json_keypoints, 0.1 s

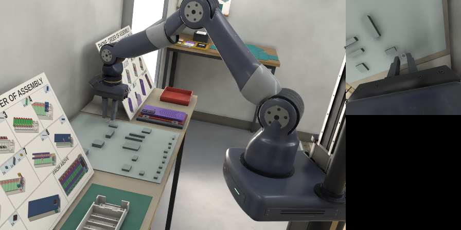R 517 -332 28, -1 0 -100, 89 -45 -1, 21. Base. Camera 589 927 584, -21 -90 -39, -98 17 14
{"arm": {"points": [518.5, -333.0, 147.7, 498.9, -323.1, 27.9, 535.6, -341.8, 27.4]}, "base": [0.0, 0.0, 0.000]}

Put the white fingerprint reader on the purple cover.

{"arm": {"points": [518.6, -332.7, 140.5, 499.8, -323.9, 20.6, 536.9, -341.9, 20.5]}}
